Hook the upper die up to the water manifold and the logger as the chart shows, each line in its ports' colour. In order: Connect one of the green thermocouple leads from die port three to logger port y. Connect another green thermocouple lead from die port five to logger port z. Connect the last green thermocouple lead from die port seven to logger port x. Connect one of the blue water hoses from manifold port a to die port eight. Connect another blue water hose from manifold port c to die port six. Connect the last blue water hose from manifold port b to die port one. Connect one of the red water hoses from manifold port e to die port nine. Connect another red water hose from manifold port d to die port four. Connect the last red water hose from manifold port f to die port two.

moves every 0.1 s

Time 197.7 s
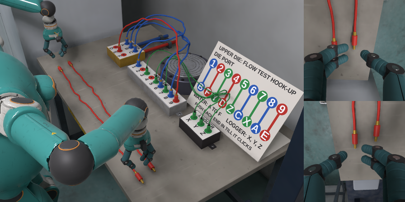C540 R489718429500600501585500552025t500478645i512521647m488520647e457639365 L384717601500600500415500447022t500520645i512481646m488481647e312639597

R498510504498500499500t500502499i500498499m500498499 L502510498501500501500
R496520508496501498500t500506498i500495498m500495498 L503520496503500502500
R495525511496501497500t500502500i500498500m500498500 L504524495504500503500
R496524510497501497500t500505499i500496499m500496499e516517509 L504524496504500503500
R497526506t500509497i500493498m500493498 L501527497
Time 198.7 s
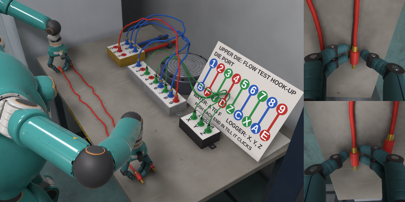C540 R487738433504600494586500551021t500480645i512519647m488518647e466650371 L386737599496600506415500447022t500520645i512481646m488481647e320649602

R500505500 L500505500
hold
Li500499501
hold
Rt500503501i500497501m500496500 Lt500497500i500502501m500504500
Rt500504500i500496500m500495500 Lt500496500i500503501m500505500
Rm500495500
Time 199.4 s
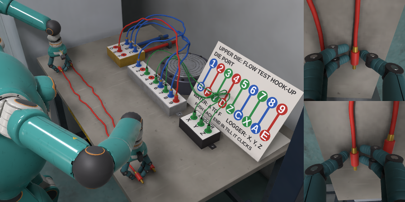C540 R487738433504600494586500551018t500481646i512517647m488515647e466650371 L386738599497600506415501447017t500518645i512482646m488484647e320649602

Rt500505500i500494500m500494500 Lt500496500i500504500m500505500
Rt500505500m500494500 Lt500496500m500505500
Rt500499500i500496500m500499499 Lt500501500i500504500m500501500
Rt500499500i500495500m500500499 Lt500501500i500504500
Ri500495500 Lm500500499
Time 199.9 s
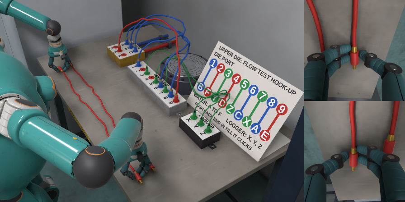C540 R487738433504600494586500551014t500482645i512512646m488514647e467650372 L386738599496600506415500447014t500516645i512486646m488485647e320649602

Li500503501
Ri500495500 Li500503501
Rt500505499i500497499m500497499 Li500503501
Rt500516493i500489495m500488495 Li500504501
Rt500526487i500482491m500481491
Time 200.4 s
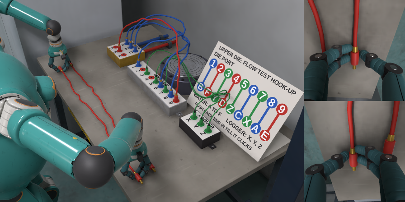C540 R487738433504600494586500551010t500483645i512508646m488512646e467650371 L386737599497600507415501447013t500517645i512489646m488485647e320649602

Rt500528485i500479489m500478490 Lt500490496i500506497m500508497
Ri500480490m500479490 Lt500479490i500514493m500516493
Lt500472485i500520490m500522490
Li500520490
hold
hold
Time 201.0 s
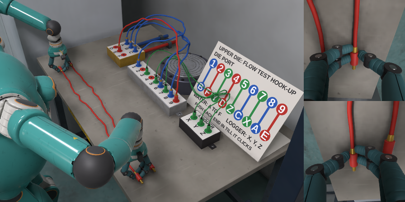C540 R487739433504600494586500551008t500484644i512508645m488511646e467650371 L386738599497600507415501447009t500514644i512490645m488487646e320649602

R500494501 L499494499
R500484502 L501484499
R501472505500501501500 L504472501
R500465508501502502500 L504465502499498499500
R502458511503506505500 L506459505497492497500
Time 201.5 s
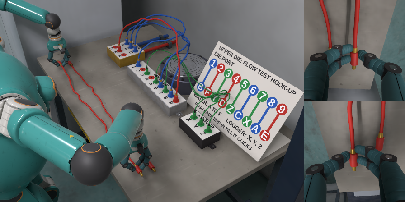C540 R487728435503600495587500550008t500484644i512508646m488511646e465647371 L387727599497600506416501447008t500514644i512490645m488487646e318645601

R503454514506511508500 L508454509496487495500
R504453518508515512500 L510452511494483493500
R504453519510517515500 L510452512492481492500
R505454520511517517500 L510454513491481491500
R505455521512516518500 L510455513490482491500
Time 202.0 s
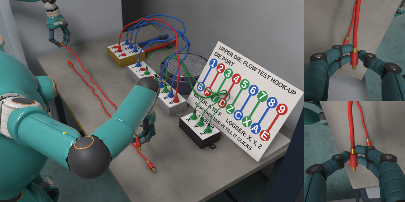C540 R489702445482597513595514527008t500484644i512508646m488511646e465642372 L392702604510599495436503424008t500514644i512490645m488487646e312638597

R505458525513514519500e508498510 L512457514489482490500
R506460528513512520500e511501513 L514459516489483489500
R507463533514510520500e515504518 L517462518490485488500
R508468539514508520500 L521468518490487489500
R510471545513507518500 L525471519490489489500
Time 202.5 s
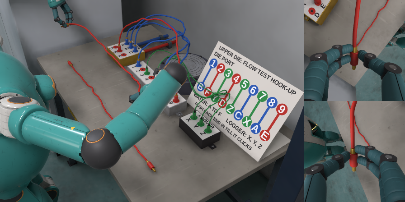C540 R492680462456579543589543514008t500484644i512508646m488511646e472644380 L401680612533593482461496408008t500514644i512490645m488487646e313636596

R511475549513505516500 L528476519491490489500
R511479553513505513500 L530480520492491489500
R511483556512505511500 L532483520493492489500
R511487558511505509500 L534488520494492489500e522506509
R512491560512505506500 L536492520495493489500e523506508
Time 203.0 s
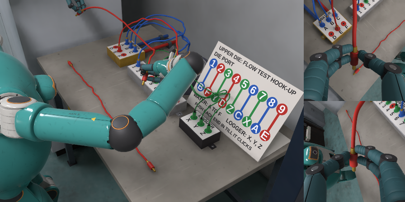C540 R498669491445555563579559518008t500484644i512508646m488511646e483651401 L418669623554581475474488404008t500514644i512490645m488487646e323640601

R512494562512507504500e512521541 L537495520496493489500e524508508
R513498563513508502500e509527540 L538499520497493490500e524510507
R512499563514510500500e505523536 L537499519498493489500
R511503563515512498500e503521532 L537503518499494488500
R510505563516513497500e500521528 L536505517500493486500
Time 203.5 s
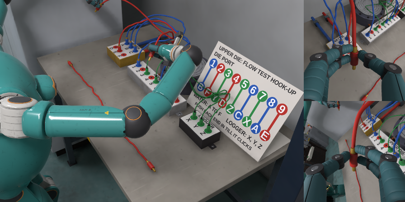C540 R506667525454537581580556520008t500484644i512508646m488511646e487662422 L439667633571567478483487402008t500514644i512490645m488487646e336645605

R510509563517515495500e499524526 L534508517501493486500
R508512561518518493500e497527522 L532511515501492485500
R505515558518520492500 L529515513502492484500
R501521553517522490500 L523519509502491484500
R497528546516524489500 L517526506502490485500
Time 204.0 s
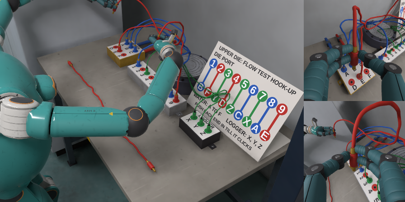C540 R511675558487514598591541506008t500484644i512508646m488511646e485676435 L456674641589545491494492401008t500514644i512490645m488487646e340654607

R492533533514524489500 L508530501502490487500
R487535520513524489500e495515505 L499534497503489489500
R484536507510524489500e498506504 L492534493503488490500
R484537499507524489500 L488534491503487491500
R486539496502527491500 L486536491504486492500
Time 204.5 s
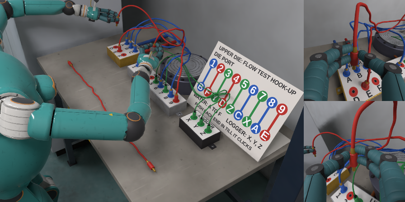C540 R506694567531494595593523471008t500484644i512508646m488511646e482685439 L455691640595527512514495401008t500514644i512490645m488487646e330663606

R487539495499530492500 L486537491504485491500
R489537494494534495500 L488535492504483491500
R491534494490536498500 L490533493504483491500
R494527495488533500500e469527539 L494527495505484492500
R497523496487529501500e464531534 L497526497504485495500
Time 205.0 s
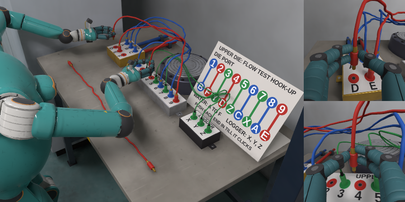C540 R501713563577500563563507423008t500484644i512508646m488511646e471698456 L449709636590511541542499409008t500514644i512490645m488487646e328672605

R499517498490520502500e469525525 L501519497503488497500
R499511500494511502500e479516515 L504514496502493499500
R500505501497505501500 L504508497501497500500
L502503499500499500500
R500500500
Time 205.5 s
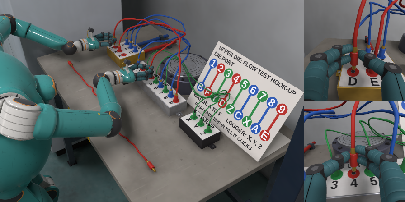C540 R500719563588508546546499411008t500484644i512508646m488511646e462705464 L450715635585508552552500415008t500514644i512490645m488487646e332679604

hold
hold
hold
hold
L501499501
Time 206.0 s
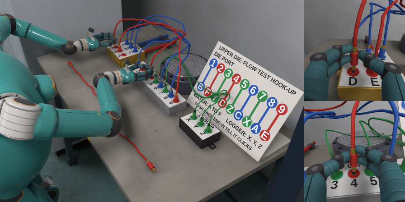C540 R500719562588508546546499411008t500484644i512508646m488511646e462705464 L450715635585508552552500415008t500514644i512490645m488487646e332679604

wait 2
L500500500
hold
R501501501500500499500 L500501500
R502505503500500498500 L501505501
R502508504500500498500e492508502 L502508502
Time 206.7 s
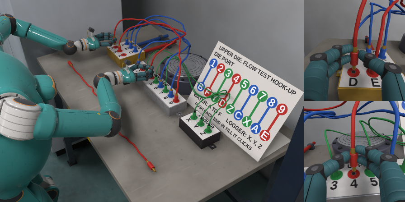C540 R501719563588507546546498411008t500484644i512508646m488511646e461705464 L450716636585508552553500415008t500514644i512490645m488487646e332680604

R501508502500500498500e491511500 L501507501
R501506501e494508499 L500505500
R500505500 L500505500
R500507500 L500507500
R500509500 L500509500
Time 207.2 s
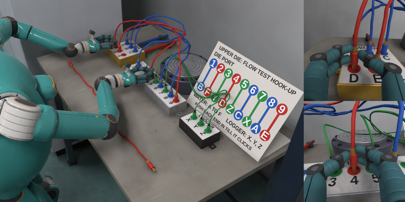C540 R501723564588505546546498411008t500484644i512508646m488511646e458709464 L451719636585508552552500415008t500514644i512490645m488487646e333683604

R500510500 L500511500
R500512500 L499513500500500500500
R500513501 L499514500
R500514500 L499513500
R500514500 L499514500
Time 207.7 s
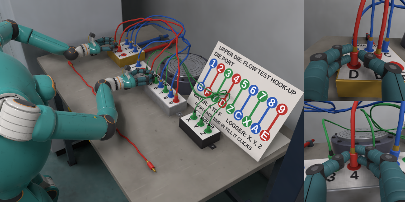C540 R501726564588504546547498412008t500484644i512508646m488511646e456710465 L451722636585506552553500415008t500514644i512490645m488487646e334686603

R501512500 L499514500
R501512500 L499511500
R501512500499500502500
L499511500
hold
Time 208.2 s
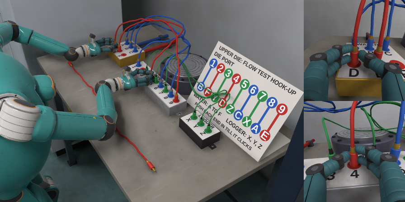C540 R501727564588503547547498412008t500485644i512508646m488512646e456711465 L451723636585505553553501415008t500514644i512490645m488487646e334687603

hold
R501504500 L499504500
R501498500 L500498500
R501497500 L500497500
R500498500
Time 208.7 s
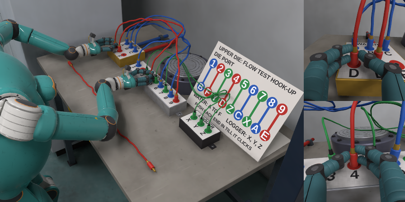C540 R501727564588505547547498412008t500485644i512508646m488512646e457711465 L451723636585507552552500415008t500514644i512490645m488487646e334686603

R500501500 L499501500
R500505500e499497501 L499504500
L499505500
R500505500
hold
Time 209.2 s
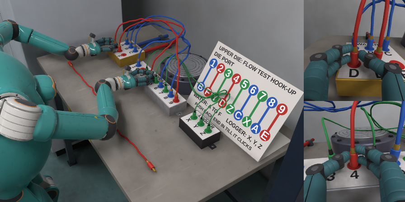C540 R501727564588505546547498412008t500485644i512508646m488511646e457710465 L451723636585507552552500415008t500514644i512490645m488487646e334686603

hold
R500502500t500523488i500482491m500482491 L500502500t500477488i500518492m500519492
R499499499t500513495i500493496m500492496 L499499500t500488495i500507497m500509496
R495495496t500501500i500506500m500503500 L497498498t500501500i500496500m500498500
R489491493t500496502i500510501m500507501 L494497496t500506501i500491501m500494500
R484485486t500495501i500511501m500508501 L489496494t500506501i500491501m500494500
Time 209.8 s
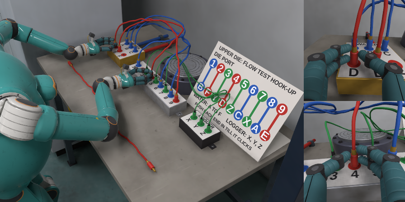C540 R498723562588505547547498412014t500483645i512514646m488515646e458711463 L449722635585507552552500415015t500517645i512485646m488484646e333685603

R482485480i500508501m500506501e507503486 L486496492t500506501
R483483474500499500500t500498500i500503500e511503479 L485496491500500501500t500502501i500497501m500498501
R485482468500497499500e515502470 L485495492500501502500
R489483461499491496500e523499454 L483495492500504506500
R492486457498484494500e529493439 L482495491500508510500i500501500
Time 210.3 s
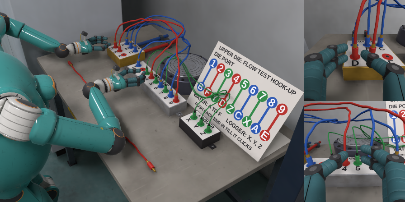C540 R489714546583503555555495417022t500480645i512519646m488519647e465711449 L440719631586512549549504413023t500520646i512480647m488481647e325677604

R495491453497479493500e530485426 L481495490501512514500
R498493451496476493500e528473418 L482494491502514517500
R500496450494475494500e522460414 L481495492502516519500
R502498450491475495500e514449416 L480495492501518519500
R504500450488475495500e506439420 L479494493501518519500
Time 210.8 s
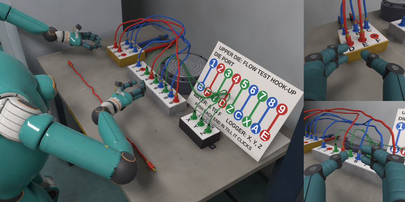C540 R488710523557503582582483445022t500480645i512519646m488519647e478695406 L431716626589536528523516404022t500520646i512481647m488481647e316656602

R506502450485476497500 L479495493501519519500
R507502450481477498500 L479493494501519519500
R508502450479478499500 L478493495501519519500
R509503450477480500500 L477495495501520519500
R511503450476481500500 L477496494502520519500
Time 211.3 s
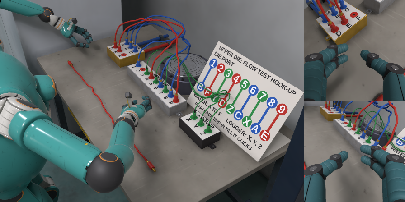C540 R491710494518536592595470493022t500480645i512519646m488519647e471661376 L418713622574567497478520405022t500520646i512481647m488481647e312643598

R511503450475482501500 L477496494503520519500
R512504449474483502500 L477497494504519520500
R512504449473485501500 L478500493506519520500
R512505449471486499500 L479501493508519521500
R513507450468488498500 L479503494509519521500
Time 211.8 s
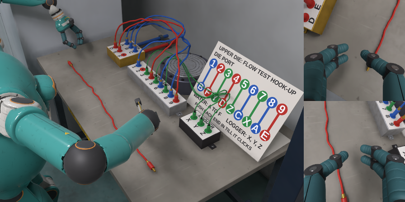C540 R494712467493574567592479533022t500480645i512519646m488519647e463644369 L405713618542590485440515421022t500520646i512481647m488481647e313642598

R513508452466490497500 L479505494509518520500
R512508457466492495500 L482506494509516519500
R511507463468494493500 L485506494510515518500
R510507470470495492500 L488506495510513516500
R508506477474497492500 L490505496508511513500
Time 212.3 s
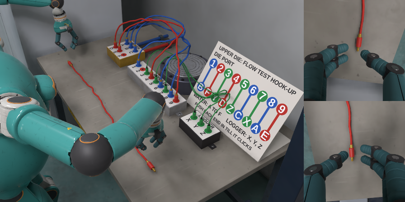C540 R498717446495599516585496552022t500480645i512519646m488519647e466642373 L396716615508600495418504443022t500520646i512481647m488481647e318645601

R506504485481499493500 L494504497506507510500
R504503491487500495500 L496503498504503506500
R502501496 L498501499502501503500
hold
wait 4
L500501499
